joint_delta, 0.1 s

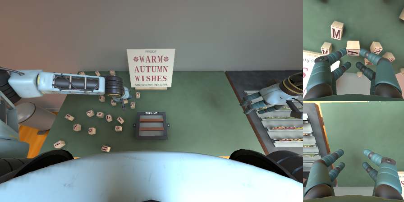R joints 122 110 -111 128 -92 104 110, 307 -430 194, 0 0 -100, 0 100 0, 44, tips 19 -30 131, 19 30 131, -19 30 131, -19 -30 131. L joints 90 47 -113 124 53 -76 14, 441 168 69, 37 12 -92, -31 95 0, 26, tips 18 20 130, 19 -22 131, -19 -14 129, -19 13 129. Torso joints 698. Base. Head 0 60. Camera 119 -1 581, 50 0 -87, 0 -100 0

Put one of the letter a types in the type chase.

R499500499500499498500500t500500500i500500500m500500500r500500500 L540499507545530506432485t500495499i500508497m500500500r500500500 T501 B500500500 E501500
